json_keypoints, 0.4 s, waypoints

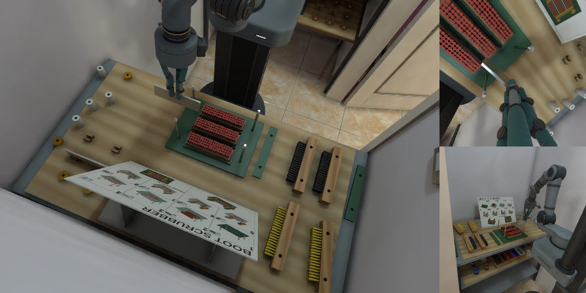R 476 -54 154, 14 -3 -99, 99 0 14, 12. Base. Camera 887 205 838, -40 -11 -91, -37 93 5
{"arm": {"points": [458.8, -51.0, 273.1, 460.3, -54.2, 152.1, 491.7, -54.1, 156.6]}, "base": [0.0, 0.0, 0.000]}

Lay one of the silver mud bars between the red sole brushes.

{"arm": {"points": [479.8, 64.2, 262.3, 496.6, 59.7, 143.1, 516.2, 59.7, 147.6]}, "base": [0.0, -0.1, 0.000]}
